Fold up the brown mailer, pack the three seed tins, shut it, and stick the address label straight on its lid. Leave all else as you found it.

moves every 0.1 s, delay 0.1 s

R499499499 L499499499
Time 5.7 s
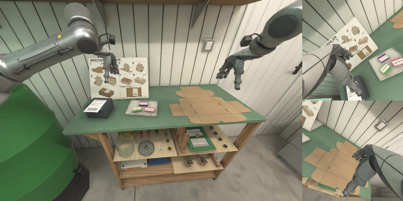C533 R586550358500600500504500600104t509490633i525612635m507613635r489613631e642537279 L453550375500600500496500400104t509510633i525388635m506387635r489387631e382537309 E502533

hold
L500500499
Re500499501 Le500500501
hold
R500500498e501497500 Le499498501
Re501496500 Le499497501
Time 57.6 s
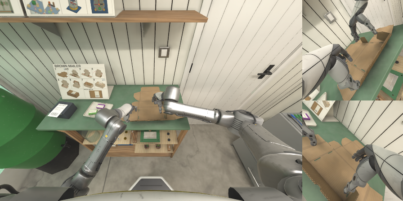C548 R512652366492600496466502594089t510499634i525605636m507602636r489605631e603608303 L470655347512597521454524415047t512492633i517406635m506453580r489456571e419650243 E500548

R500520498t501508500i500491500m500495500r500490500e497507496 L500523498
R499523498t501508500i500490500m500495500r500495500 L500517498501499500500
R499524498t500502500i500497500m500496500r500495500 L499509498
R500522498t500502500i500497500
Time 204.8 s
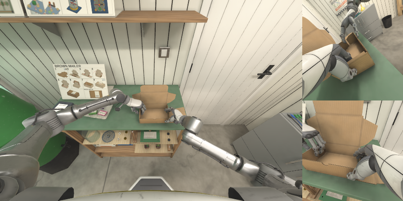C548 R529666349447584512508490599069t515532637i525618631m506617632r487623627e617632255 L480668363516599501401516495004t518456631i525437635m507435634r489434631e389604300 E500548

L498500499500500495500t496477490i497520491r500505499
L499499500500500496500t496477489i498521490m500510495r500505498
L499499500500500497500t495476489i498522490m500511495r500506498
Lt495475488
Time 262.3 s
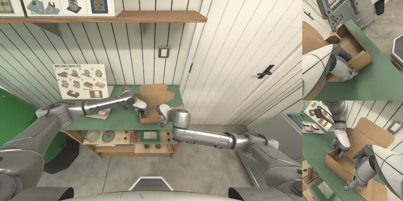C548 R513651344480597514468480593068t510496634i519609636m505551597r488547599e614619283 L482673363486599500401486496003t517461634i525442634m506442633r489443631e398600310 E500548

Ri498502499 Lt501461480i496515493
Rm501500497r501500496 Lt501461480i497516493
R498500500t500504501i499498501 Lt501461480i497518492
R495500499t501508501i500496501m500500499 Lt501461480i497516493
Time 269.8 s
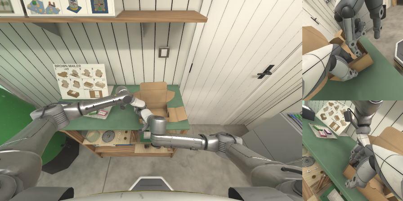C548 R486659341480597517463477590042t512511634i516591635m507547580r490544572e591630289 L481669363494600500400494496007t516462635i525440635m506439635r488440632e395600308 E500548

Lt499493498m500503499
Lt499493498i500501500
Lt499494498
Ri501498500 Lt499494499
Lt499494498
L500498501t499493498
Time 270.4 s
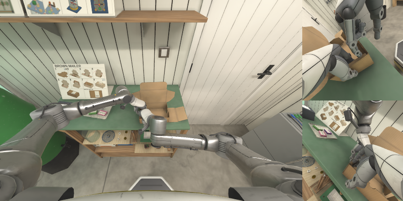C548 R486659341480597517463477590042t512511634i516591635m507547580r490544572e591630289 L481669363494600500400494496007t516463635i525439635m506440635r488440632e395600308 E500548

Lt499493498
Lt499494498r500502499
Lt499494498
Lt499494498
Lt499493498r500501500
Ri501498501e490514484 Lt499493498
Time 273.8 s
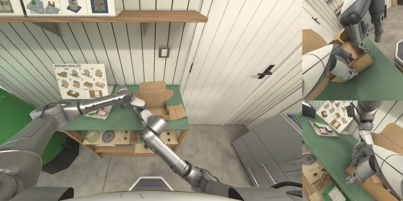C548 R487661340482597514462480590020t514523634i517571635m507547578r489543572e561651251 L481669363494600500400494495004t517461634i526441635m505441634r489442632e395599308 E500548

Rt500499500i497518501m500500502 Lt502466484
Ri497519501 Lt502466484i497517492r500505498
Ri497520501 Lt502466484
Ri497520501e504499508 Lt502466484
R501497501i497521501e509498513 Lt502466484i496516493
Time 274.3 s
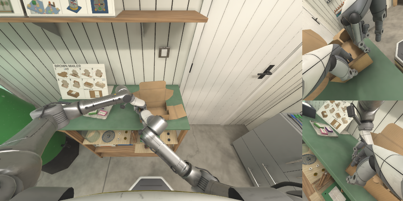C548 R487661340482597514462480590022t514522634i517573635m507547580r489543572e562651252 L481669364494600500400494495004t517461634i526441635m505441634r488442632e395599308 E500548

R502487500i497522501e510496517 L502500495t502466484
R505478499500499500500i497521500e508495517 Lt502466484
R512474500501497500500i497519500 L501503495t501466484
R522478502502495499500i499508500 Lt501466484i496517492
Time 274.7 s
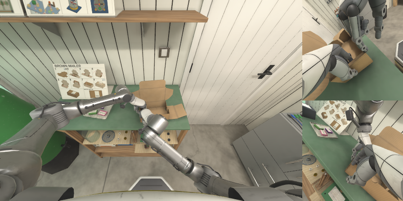C548 R488655339482597514461479590031t514522634i514591636m507547580r489543572e567649257 L482669363494600499400494495004t517461634i525440635m505441634r488443631e395599308 E500548

R536483504503492499500i502489500 L501501498t501466484
R548489507504490500500i502485500 Lt501466484i497518491
R552491509505489500500i501489500 L501502499t501466484
R553492509505488499500i501495500 Lt501466484i500519491
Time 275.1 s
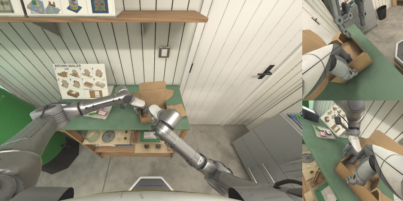C548 R505649342481597518450475583027t514522634i516583636m507547580r489543572e588645259 L482669363494600500400494496003t517461634i521441634m505442634r488443631e395600308 E500548

R552493510505488499500 L500502499t501466484r500503499
R551495512506489500500 L500503498t500466484i498518492
R551499514506489500500 Lt501465484i495514494
R551502516505489500500 L500504498t501465484
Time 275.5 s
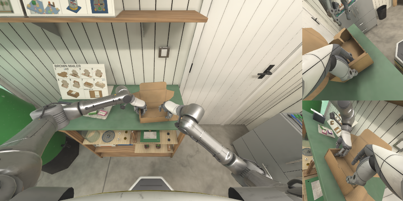C548 R527647348479595523436469570025t514522634i517580636m507547580r489543572e614633258 L481669363494600500400494495003t517461634i524441634m505442634r488442632e395600308 E500548

R550504519505490501500 Lt500466484i498517492r500505498
R549506520506490502500 Lt500466484i497516493
R549508519506490501500 Lt500466484
R549509519506491501500 Lt500466484
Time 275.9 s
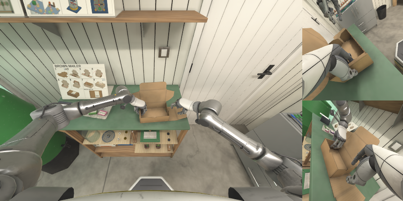C548 R549649356474593527426463556025t514522634i517580636m507547580r489543572e635612259 L481669363494600500400494496003t517461634i526441634m505442634r488443631e395600308 E500548

R547513520505491501500e525453515 Lt500465484i496515493
R541520517504493501500 Lt500465484
R524531510503495500500 Lt500465484
R508538503 Lt500465484
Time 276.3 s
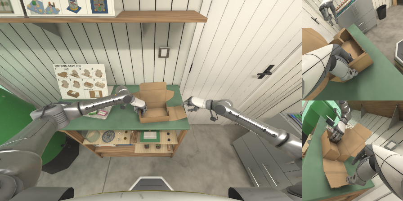C548 R568657364469590531420458543025t514522634i517580636m507547580r489543572e640602263 L481669363494600500400494496003t517461634i525441634m505442634r488443631e395600308 E500548

R499534500500499500500 Lt500465484r501504499
R498522499 Lt500465484
R498510499 Lt500466484
R499502499 Lt500466484r500505498
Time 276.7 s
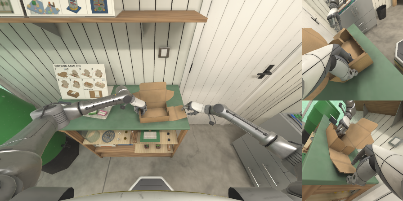C548 R568669365468590531420457542025t514522634i517580636m507547580r489543572e636609263 L481669363494600500400494496003t517461634i525441634m505442634r489443632e395600308 E500548

Lt500466484
Lt499466484
Lt499465484
Lt499466484
R499499499 Lt499466484
Lt499466484
R499499499 Lt499466484m501510495
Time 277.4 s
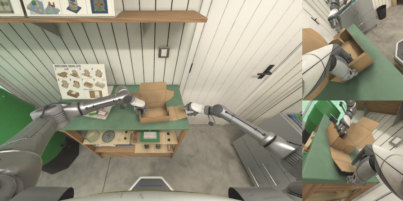C548 R568670365469590531420458542025t514522634i517580636m507547580r489543572e636608263 L481669363494600500400494496003t517461634i525441634m505442634r488443631e395600308 E500548

Lt499466484
Lt499466484
Lt499469486i497514494m499509495r500504498
L499503498t499485495i499506497m499504498r500502499
L499501498t500501500i501500500m499500500r500500501
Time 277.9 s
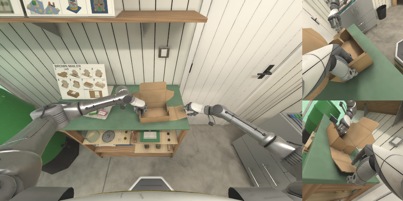C548 R568669365469590531420458542025t514522634i517580636m507547580r489543572e636608263 L481669363494600500400494496004t517461634i524441634m507442634r488443631e395600308 E500548

Li501500500m500499500r500499500
L500500498i500499500
L499499498t500500499m501499500r500499499
Lt500501500i500498500m500498500r500498500
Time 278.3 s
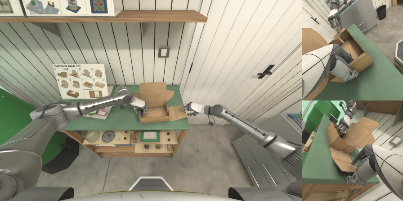C548 R568669364469590531420458542025t514522634i517580636m507547580r489543572e636608263 L481669362494600500400494496008t516464635i525440635m507440634r488441631e395600307 E500548

L499499499t499504500i500494500m500493500r500494500
Lt499505500i500491501r500490500
Lt500502500i500494501m500495501
Li500498501
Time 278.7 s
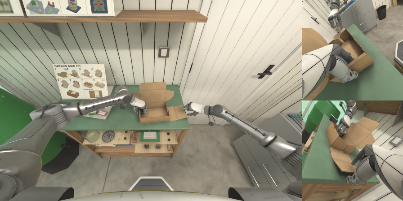C548 R568669364469590531420458542025t514522634i517580636m507547580r489543572e636608263 L481669362494600500400494495019t515468634i525432635m507434634r488433631e395600307 E500548

Li500501500m500499501r500499500
Lt500499500
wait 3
L499500498
hold
hold
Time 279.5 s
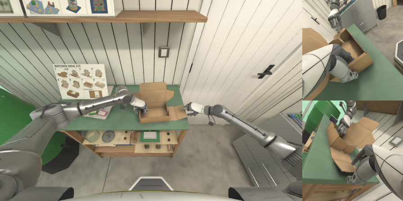C548 R568669364469590531420458542025t514522634i517580636m507547580r489543572e636608263 L481669362494600500400494495019t516467634i525432635m507432635r488431631e394600307 E500548

Lt500499500m500501500r500501500
Lt501496500i500504500m500505500r500504500
Lt501495500i500505500m500505500r500505500
R499499499 Lt501495500i500505500m500506500r500505500
Lt501495500i500505500m500506500r500505500
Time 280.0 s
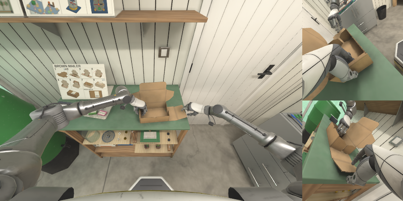C548 R568669364469590531420458542025t514522634i517580636m507547580r489543572e636608263 L481669362494600500400494495011t516463634i525436635m507437636r488435631e395600307 E500548

Lt500501500i500505500m500506500r500505500
Lt501491497i499505498m499503498r500506500
Lt503477491i498510495m499505496
Lt504464483i497516492m499508495
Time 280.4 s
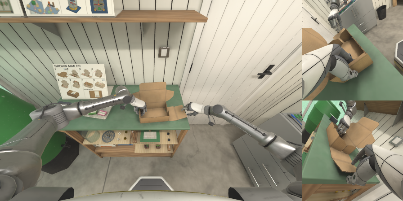C548 R568670364469590531420458542025t514522634i517580636m507547580r489543572e636608263 L481669362494600500400494495006t516462634i525440635m506440636r488442632e394600307 E500548

R499499499 Lt504465483i497517492m500509495r501507497
Lt504466483i497518492m500510495
R496501503500499500500 Lt504466484
R492504509500497500500 Lt504466483
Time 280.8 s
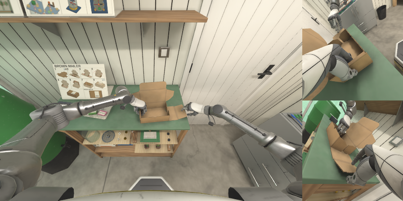C548 R568670364469590531419458542025t514522634i517580636m507547580r489543572e635609264 L481669362494600500400494496004t517460634i527440635m507440635r489442632e394600307 E500548

R489504509500495500500 L499500499t504466483
R486501506500495500500 Lt504466483
R485494502500496499500e495498513 L499501499t504466483
R485486499500496499500e500493511 Lt504466483
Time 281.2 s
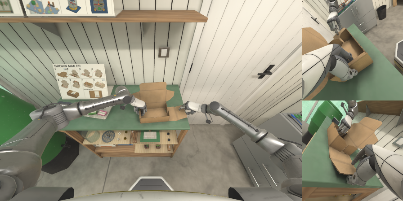C548 R563671368467590528417458536025t514522634i517580636m507547580r489543572e631611269 L481670362494600500400494495004t517460634i527440635m507441635r489442632e395600307 E500548

R485478499501495500500e502491511 L499501498t504466483
R485472499500495500500t500502500e502490511 L499502498t504466483
R485470500500494500500e500489513 Lt504466483i494517492m499509496
R483471500500492500500 L499503499t504466484
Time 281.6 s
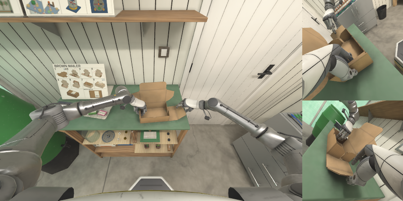C548 R556661368465590526414458530026t514521635i517580636m507547580r489543572e633605273 L481670362494600500400494495004t517460634i527440635m507441635r489442632e394600307 E500548

R480473500500491501500t501503499 Lt504466484
R477475500500490501500 Lt504466483
R475478500500489500500 L500503499500500500500t504466483
R473480500500488500500 Lt504466483
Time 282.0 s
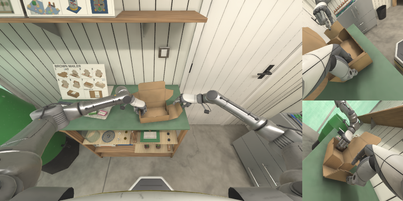C548 R548650368461590521411458517026t514522634i517580636m507547580r489543572e630603281 L481670363494600500400494496004t517460634i523440635m507441635r489442631e395600307 E500548

R471484499499489500500 L499503499t504466483
R469487499499490500500 Lt504466483
R467491498500492501500 Lt504466484
R467494497500495500500e485501517 Lt504466484
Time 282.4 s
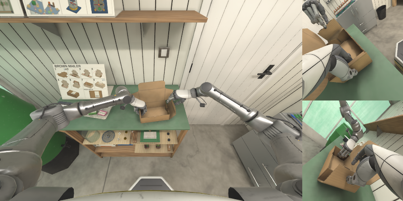C548 R535644368459590514409458503025t514522634i517580636m507547580r489543572e623603290 L481670362495600500400495496004t517460634i523440635m507441635r489443631e395600307 E500548

R473496497e489500513 Lt504466484
R480496498e492501508 Lt504466484
R501496499500502501500t500502500e501499499 Lt504466484r500506497
R524495501501504501500 Lt504466484
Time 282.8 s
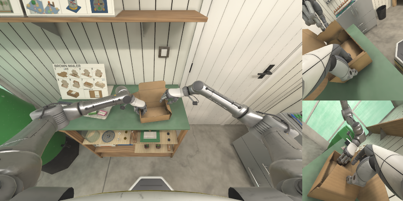C548 R525642367458590513409458500025t514522634i517580636m507547580r489543572e622602293 L482669362495600500400495496004t517460634i523440635m507441635r489443631e395600307 E500548

R537496501501506500500 Lt504467484
R540498500500507500500 Lt504466484
R541501501500510500500 Lt503466484
R543505500500515500500t500499501 Lt503466484
